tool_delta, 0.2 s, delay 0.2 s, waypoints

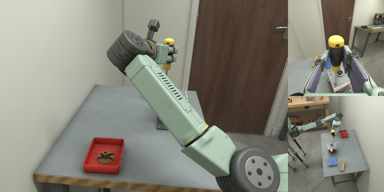R 81 192 728, 47 24 85, 87 0 -48, 32. Base. Camera 473, 2 43 90, 100 -4 0

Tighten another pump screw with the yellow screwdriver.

R495498504470500507468 B500501500
